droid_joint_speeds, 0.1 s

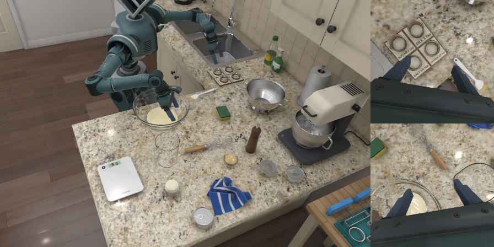R joints 64 89 -48 104 -89 80 5, 446 -466 222, 42 8 -90, 18 -98 0, 90. L joints 79 46 -72 111 -115 87 55, 516 177 160, 43 -5 -90, -12 -99 0, 90. Torso joints 460. Base. Camera 796 -1510 1240, -19 68 -70, 95 32 5

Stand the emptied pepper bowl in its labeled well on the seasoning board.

done
